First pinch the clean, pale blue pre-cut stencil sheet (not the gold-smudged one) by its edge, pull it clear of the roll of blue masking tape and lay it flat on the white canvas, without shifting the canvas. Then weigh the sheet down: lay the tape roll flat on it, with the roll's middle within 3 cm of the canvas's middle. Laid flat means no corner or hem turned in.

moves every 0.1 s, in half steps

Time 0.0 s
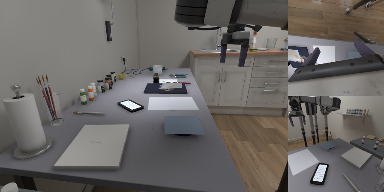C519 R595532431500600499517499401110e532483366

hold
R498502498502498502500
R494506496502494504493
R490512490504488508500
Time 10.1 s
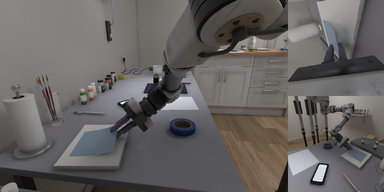C519 R472577373419556484555583511015e527490310

R514500502
R528498506
R546492510502500496500e500490506
R558486512504496492505
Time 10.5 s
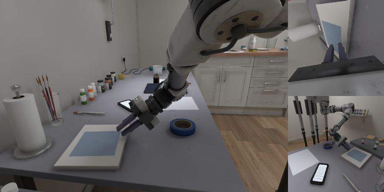C519 R479576375420557484556582512015e527489311

R564478512506492486500
R562472510510488478509
R562470510514484472500
R564472512514484470504
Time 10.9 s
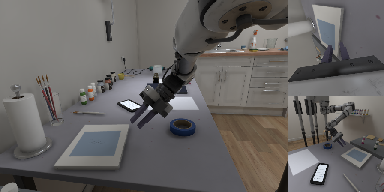C519 R491571377429569482565573522024e528486308

R562478512514484470500
R558484510514484470504
R554490510516482468500
R552496510516484468503
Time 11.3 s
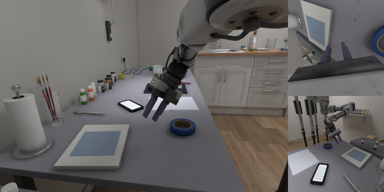C519 R504567379451586484577551539035e529486304

R550500510516484470500
R550502510514484470504
R550504510514484470500
R548506508514484470503
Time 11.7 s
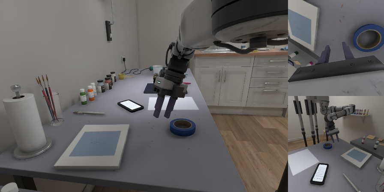C519 R515567382472595489580530552042e530490300

R548506508516484470500
R546504510514484470500
R542502510512486472500
R536502508510488476503
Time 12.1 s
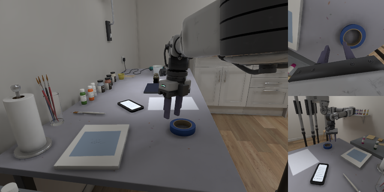C519 R524568383493600496578508563045e531496296

R526502504508490484500
R516502502506494490500
R508502502
hold
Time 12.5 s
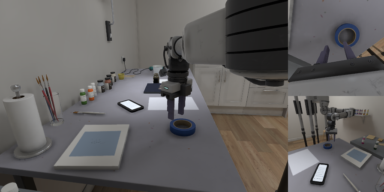C519 R527568384500600500575500566045e532499294

R500500500500500500500
R500500500
R500502500
R500510502
R502520502
R504534502
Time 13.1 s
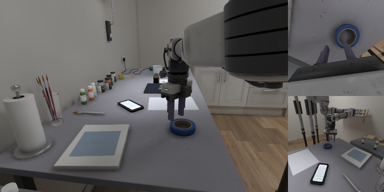C519 R527570384500600500575500566045e532500294

R504546504
R502550504
R500546502
R500536500
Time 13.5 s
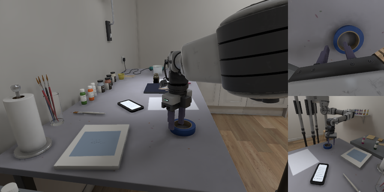C519 R528580385500600500575500566045e532505296

R500526500500500500460
R500516500500500500460
R500508500500500500460
hold
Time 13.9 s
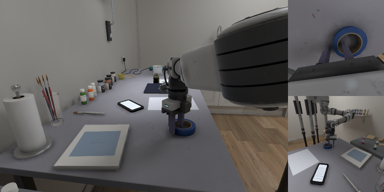C519 R528584385500600500575500566030e532507296

R500500500500500500470
hold
hold
hold
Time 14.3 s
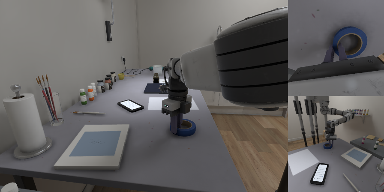C519 R528584385500600500575500566015e532507296

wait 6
R496486498
R492472498
R480454494
R466446490
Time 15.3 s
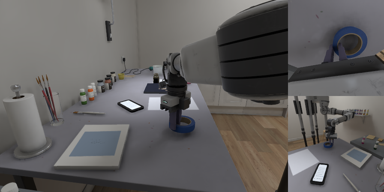C519 R526579384500600500576501565015e532504295

R438450484
R416464478
R402482474
R398492472
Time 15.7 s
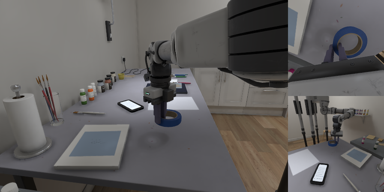C519 R510571380500600500575500566015e532499293

R398498472
R398498472
R398498474
R398498474e490510524
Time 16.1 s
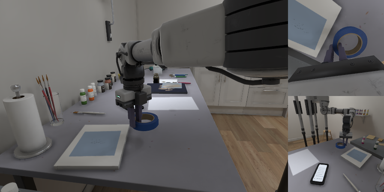C519 R489571374500600500575500566015e531499296

R396498472
R398498472
R398496474502500502500
R402500476
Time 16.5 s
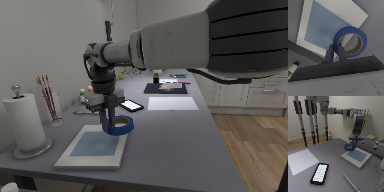C519 R467571368500600500575500566015e529501303

R412510478
R428518482
R450522488
R470520494
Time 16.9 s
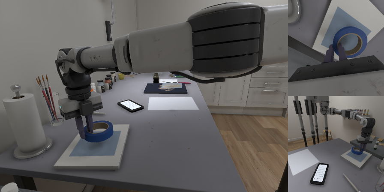C519 R452574364500600500575500566015e526503313

R486512498
hold
hold
hold
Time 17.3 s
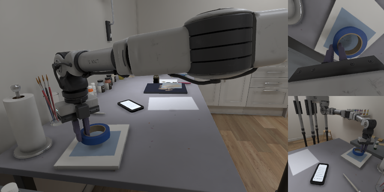C519 R450575364500600500575500566015e526504315

R502510502
R504518506
R506522508
R504520508500500500515
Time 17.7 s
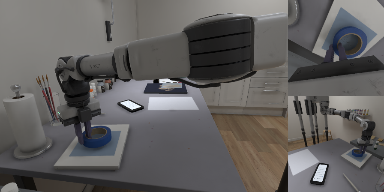C519 R451579365500600500575500566015e526505315

R504514506
hold
hold
R500500500
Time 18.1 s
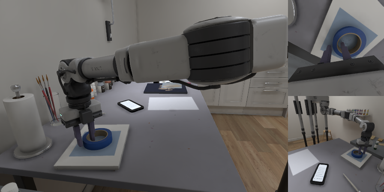C519 R452580365500600500575500566030e526506316

hold
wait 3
R500490500500500500503
R500476500500500500509
R502458500
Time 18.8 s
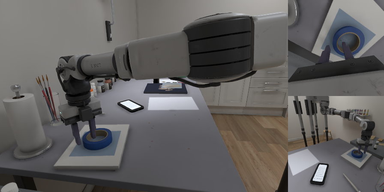C519 R452577366500600500575500566039e526505315

R504444498500500500513
R514432496
R526428496500500500510
R530434498
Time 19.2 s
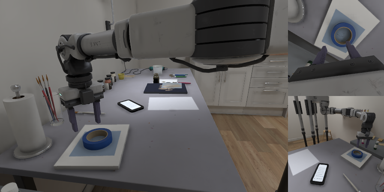C519 R455563365499600500575501566062e526498310

R526444498500500498504
R520460498
R514474498
R508488498
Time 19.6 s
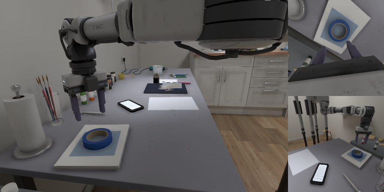C519 R459556365500600500575500566066e528493306

hold
R500500500
hold
hold
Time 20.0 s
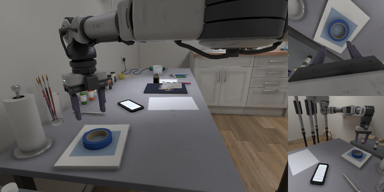C519 R459555365500600500575500566066e528493306

hold
hold
hold
hold
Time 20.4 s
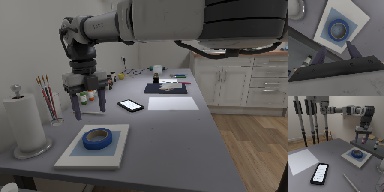C519 R459555365500600500575500566066e528493306

done
